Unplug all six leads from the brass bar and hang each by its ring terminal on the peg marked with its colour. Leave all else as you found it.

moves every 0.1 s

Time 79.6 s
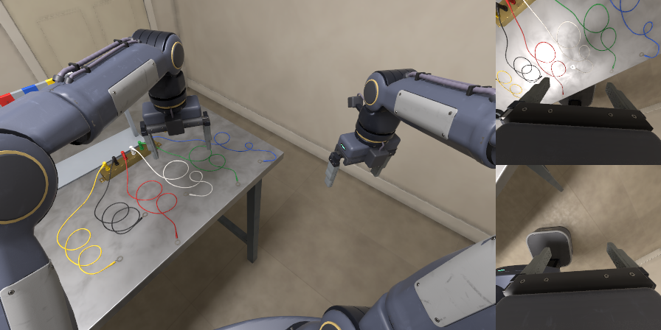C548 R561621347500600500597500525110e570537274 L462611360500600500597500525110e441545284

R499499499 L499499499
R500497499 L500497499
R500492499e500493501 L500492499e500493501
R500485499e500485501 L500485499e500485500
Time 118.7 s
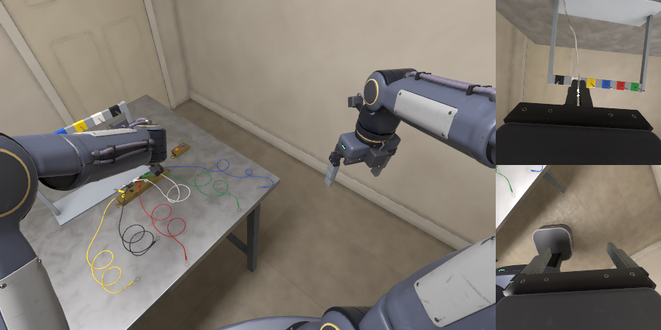C548 R561621347500600500597500525110e570537274 L412617383434543562432501427004e436546284

L489503510
L485505513
L486505512
L488503510
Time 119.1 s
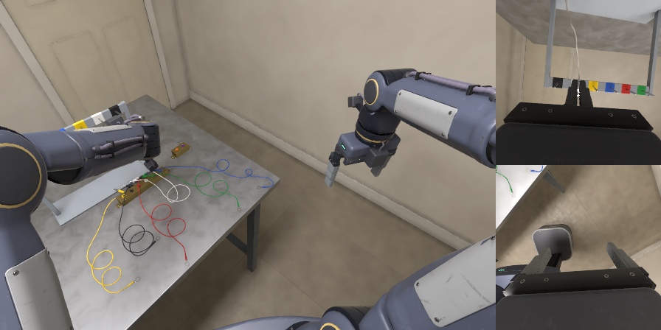C548 R561621347500600500597500525110e570537274 L406619388434543561432501426004e435549288

L491502508
L492502507
L491502507
L490503508
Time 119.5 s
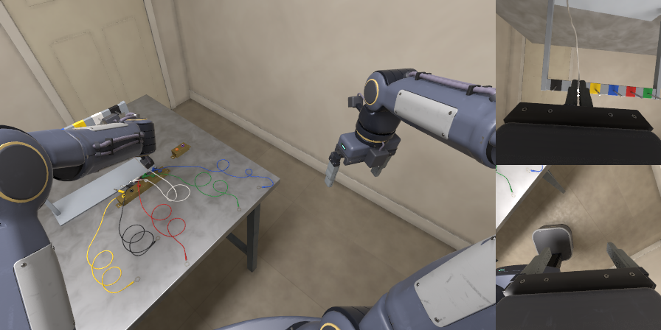C548 R561621347500600500597500525110e570537274 L403621392434543562432501427004e434551291

L489503510
L489503510501500500500
L489503509
L493502506
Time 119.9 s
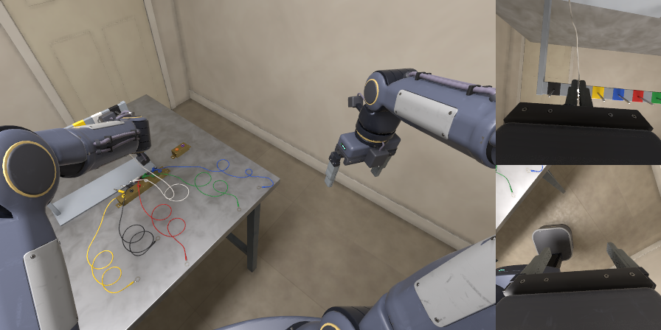C548 R561621347500600500597500525110e570537274 L398622396434543562432502426004e433554294

hold
hold
L500499498
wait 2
L500499499500500500510
hold
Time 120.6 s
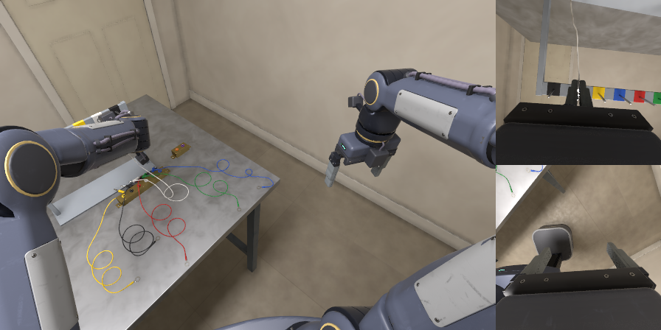C548 R561621347500600500597500525110e570537274 L398622396434543562432501427004e433554294

hold
hold
hold
hold
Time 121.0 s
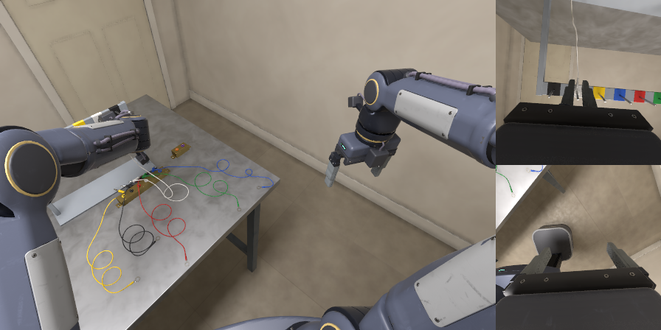C548 R561621347500600500597500525110e570537274 L398622396434543562432501427014e433554294

hold
hold
hold
hold
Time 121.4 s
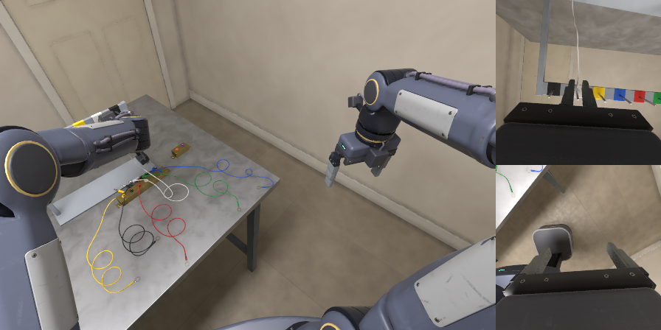C548 R561621347500600500597500525110e570537274 L398622396434543562432501427014e433554294

L510497487e499494493
L521495475501498499500
L529495465507491490500
L529500462514482481500
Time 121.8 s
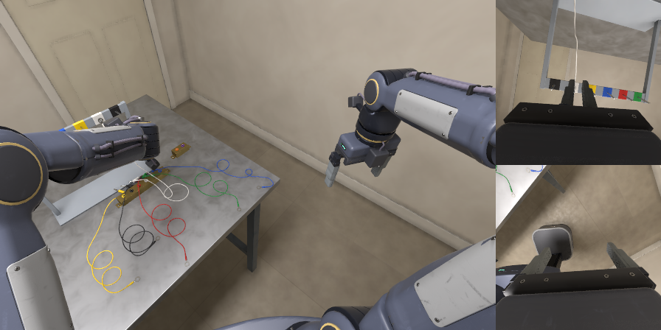C548 R561621347500600500597500525110e570537274 L407621386433545559439512422014e434550290

L526505463519474474500
L523508465522469470500
L519510469524466470500
L516511471525464471500
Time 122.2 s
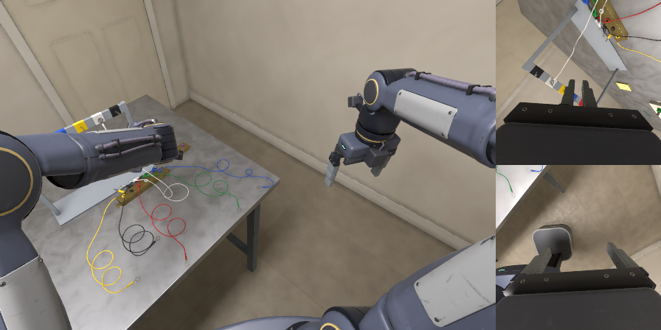C548 R561621347500600500597500525110e570537274 L416624373431556545489554416014e436547285

L515514473525463472500
L513514474524463474500
L512515476524462475500
L511515476524460476500
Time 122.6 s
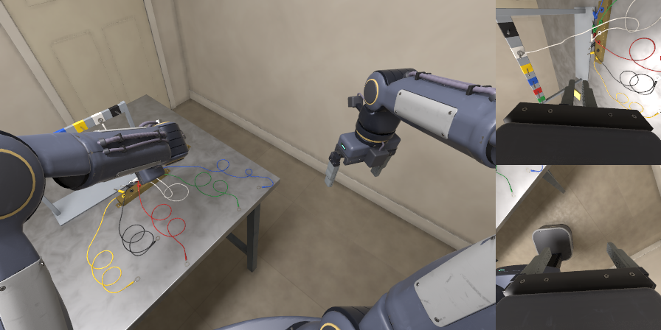C548 R561621347500600500597500525110e570537274 L421631363434568531550571450014e437546285

L509516477523459478500
L508517478523459479500
L508518480522459481500
L508518480522458482500
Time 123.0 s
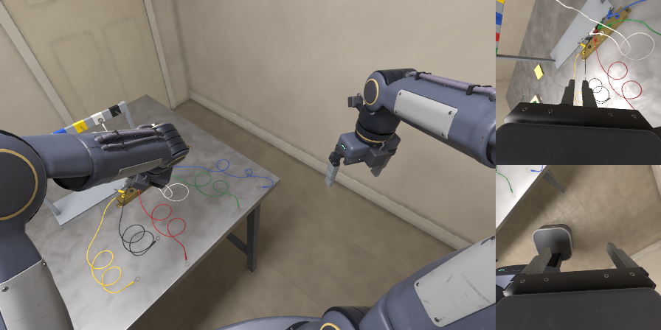C548 R561621347500600500597500525110e570537274 L425638355441579517581557513014e438546284

L507518481521457483500
L506518482520456483500
L506519482519456484500
L506520482518455484500
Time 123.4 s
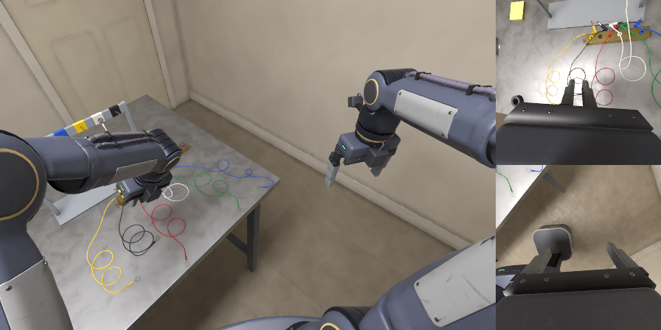C548 R561621347500600500597500525110e570537274 L428646347453588507563527573014e438545284

L506520483517454485500
L504521484515454485500
L504522484514453486500
L504522485513452486500
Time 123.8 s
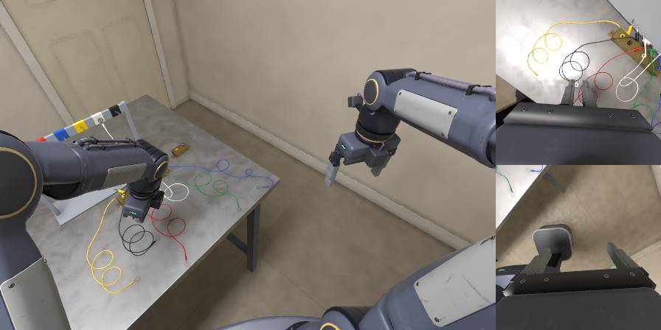C548 R561621347500600500597500525110e570537274 L430655341470595501506501600014e438545284

L504523486511451486500e492503503
L503525487509451486500e490504505
L502526488508452486500e490506507
L502525490506454487500e491507508
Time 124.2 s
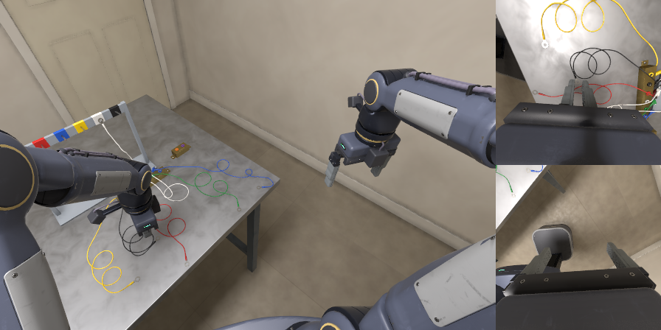C548 R561621347500600500597500525110e570537274 L431666336490599499439494579014e435547286

L501521493504461489500e491508508
L501516496502472492500e492507508
L500509498501485495500
hold
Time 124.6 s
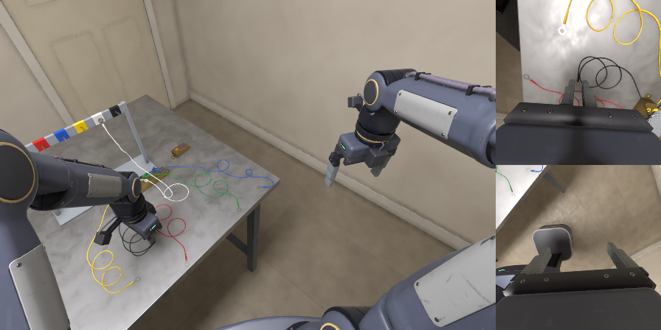C548 R561621347500600500597500525110e570537274 L432672335500600500415500553014e432550289

hold
hold
hold
L502507498500499500500
L503515498
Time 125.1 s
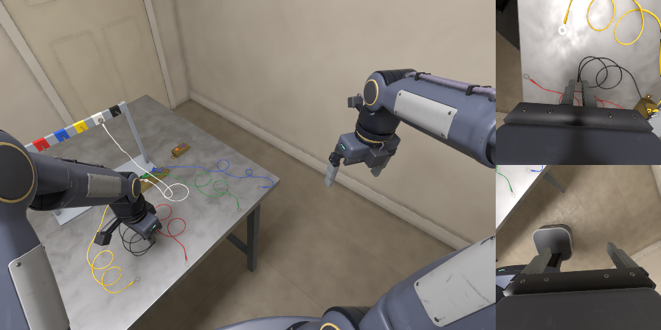C548 R561621347500600500597500525110e570537274 L432673335500600500415500553014e432550290

L502518498500499500500
L500515499
L500510499
L500507499
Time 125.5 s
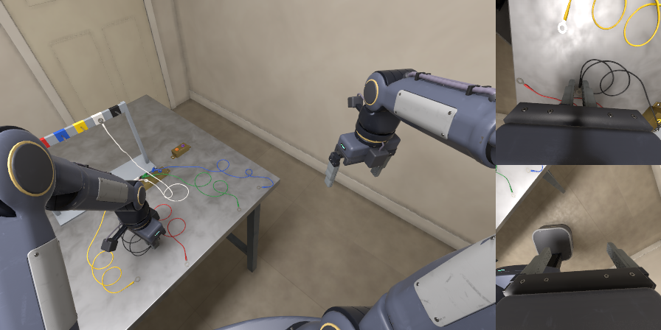C548 R561621347500600500597500525110e570537274 L432679335500600500415500552014e432554294

L500504499
hold
hold
L500500499500500500486
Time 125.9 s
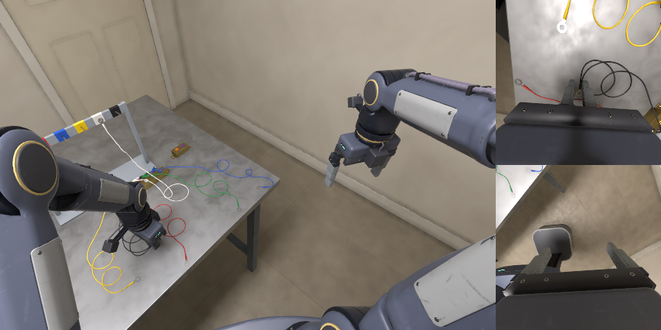C548 R561621347500600500597500525110e570537274 L432680335500600500415500552014e432554294

hold
hold
hold
hold
hold
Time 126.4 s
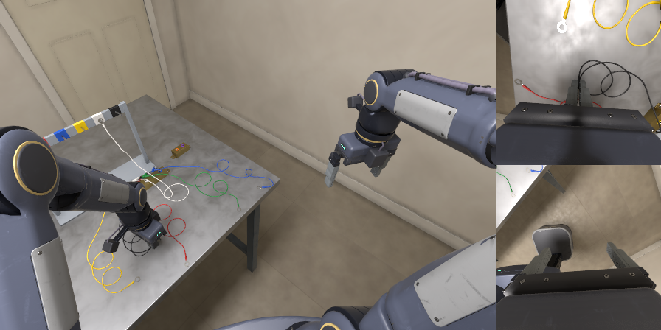C548 R561621347500600500597500525110e570537274 L432680335500600500415500552003e433554294

hold
hold
L499485501
L499470503500504501500
L499459508501518506500
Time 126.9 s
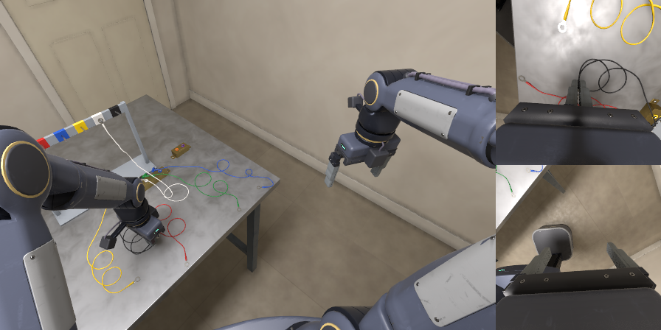C548 R561621347500600500597500525110e570537274 L432675336500600500416500554003e433551291

L498457511500534511500
L497459515498543514500
L497464517496545515500e506493490
L497468519495545516500
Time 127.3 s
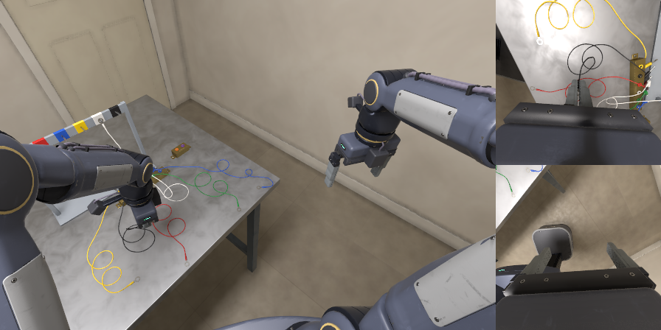C548 R561621347500600500597500525110e570537274 L431658342483598503457490590003e436546284

L496470520493545516500
L496472520491544517500
L496474520490544518500
L497476521489544519500
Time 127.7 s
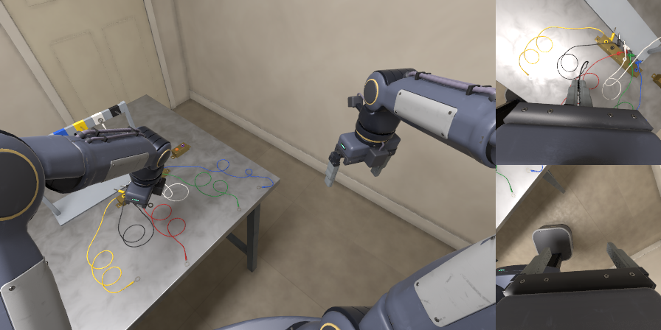C548 R561621347500600500597500525110e570537274 L430647350463593509520499598003e439545283

L496477521487543520500
L495479522485542520500
L495479522483541521500
L494481521482539522500
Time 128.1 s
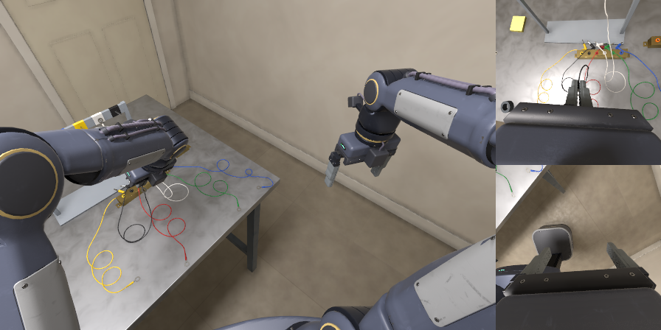C548 R561621347500600500597500525110e570537274 L428638359446582518568530567003e442546286

L495481522481539522500
L495482522480538523500
L494483522478537524500
L494484523478535525500
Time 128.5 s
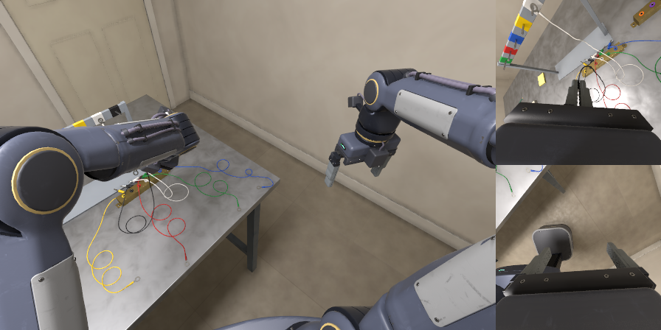C548 R561621347500600500597500525110e570537274 L426631369434569529574566511003e445548288

L493484524477534526500
L493485523476533527500
L493486522476532527500
L492488523475531528500
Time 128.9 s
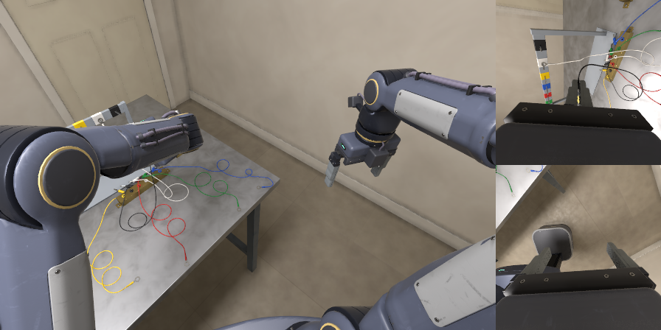C548 R561621347500600500597500525110e570537274 L424625379427555541537582457003e447550291

L491489524475530530500
L491490524475528531500
L491491523474528532500
L489492523475526532500
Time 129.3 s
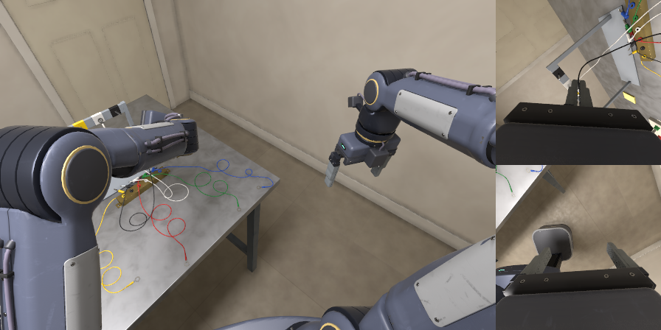C548 R561621347500600500597500525110e570537274 L420621389426540555479563425003e448553294

L488495522476525532500
L489498517480520527500
L490499512485514521500
L494500506492507512500
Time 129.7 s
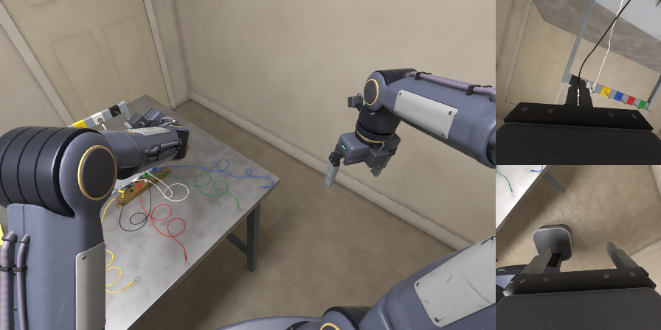C548 R561621347500600500597500525110e570537274 L416620397430529565439524424003e449555296

hold
L500499499500501500500
hold
L499499498
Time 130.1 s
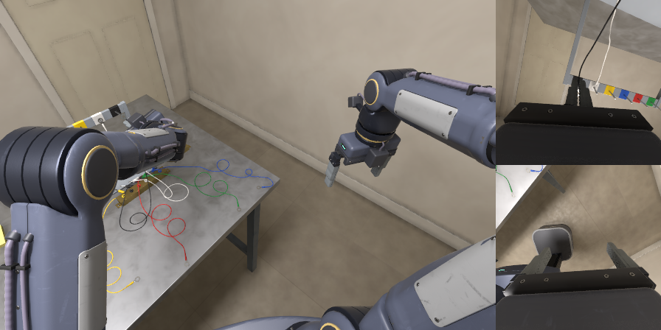C548 R561621347500600500597500525110e570537274 L416620398431528567436520426003e449555297

hold
hold
L496500502
L493500505
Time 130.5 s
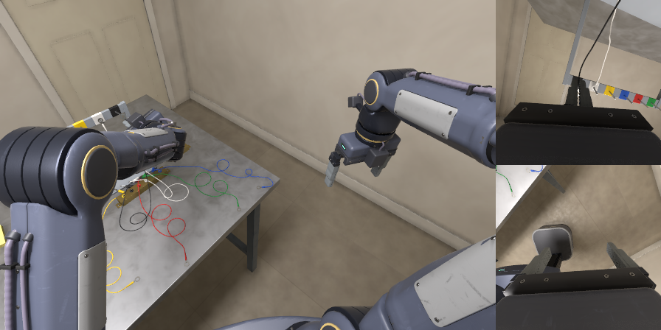C548 R561621347500600500597500525110e570537274 L415620399431528566436520425003e448556297

L491501507
L490502507
L489503508
L489503509
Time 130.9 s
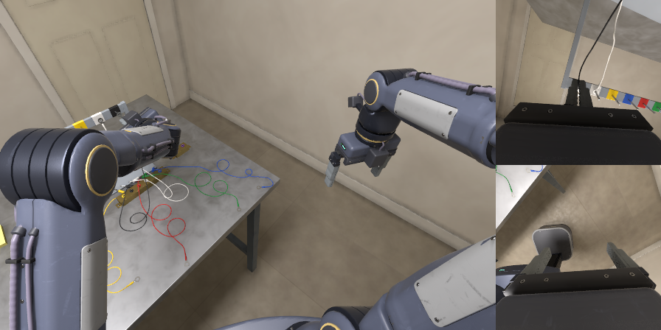C548 R561621347500600500597500525110e570537274 L411621403431528567436520425003e447558299

L489503510
L489503509
L492501506
hold
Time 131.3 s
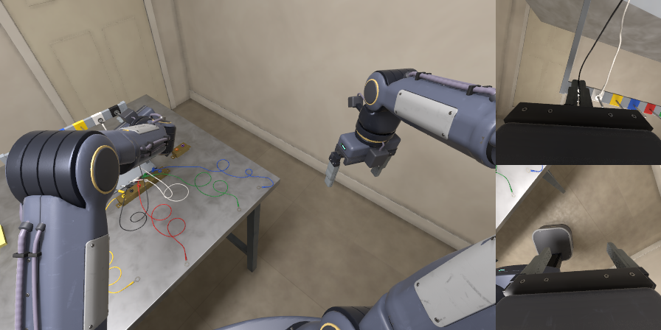C548 R561621347500600500597500525110e570537273 L408622406431528567436520425003e446561302

hold
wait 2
L499500499500500500511
hold
hold
